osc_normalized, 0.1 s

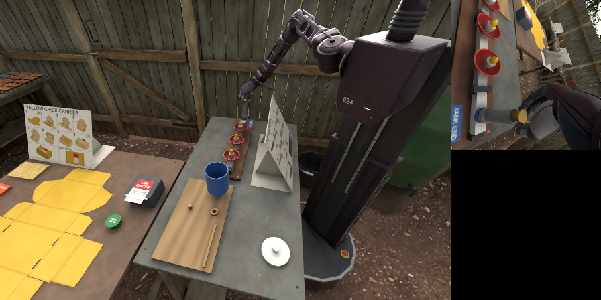R 91 -623 190, -9 -38 -92, 99 -11 -5, 15, tips 12 25 104, 20 52 105, 5 52 105, -8 36 47, -18 35 43. Base. Camera 765 279 758, -38 -66 -65, -85 52 -3

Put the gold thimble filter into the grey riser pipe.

[-0.002, -0.001, -0.017, 0.000, 0.000, 0.000, 0.99, 0.000, 0.000, 0.000, 0.000, 0.000, 0.000, 0.000, 0.000, 0.000, 0.000, 0.000, 0.000, 0.000, 0.000, 0.000, 0.000, 0.000, 0.000]
